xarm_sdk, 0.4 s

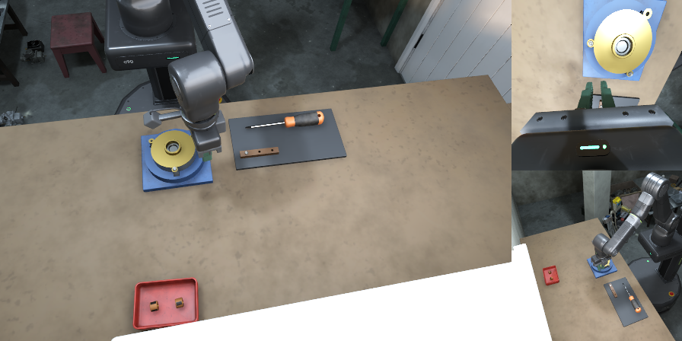R 580 118 87, 0 0 -100, -98 -17 0, 15. Base. Camera 986 120 750, -46 13 -88, 18 98 6
arm.set_servo_cartesian([579.8, 117.6, 86.7, -179.9, 0.0, -79.9])
arm.set_gripper_position(112)
base.move(0.0, 0.0, 0.0)

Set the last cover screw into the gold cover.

arm.set_servo_cartesian([567.3, 170.3, 75.7, -180.1, -0.2, -27.6])
base.move(-0.1, -0.1, 0.0)
